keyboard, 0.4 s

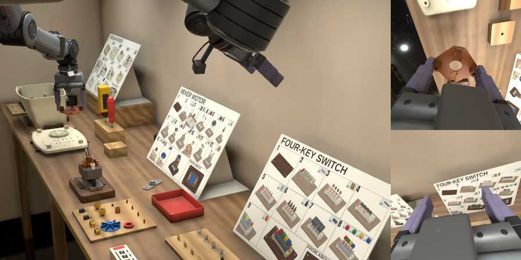R 153 244 1173, 66 65 37, 42 9 -90, 94. L -448 506 1841, 0 100 1, 99 0 14, 78. Base. Camera 720, 0 31 95, 100 0 0

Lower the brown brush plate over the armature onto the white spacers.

L> d8 s17 e5 x11
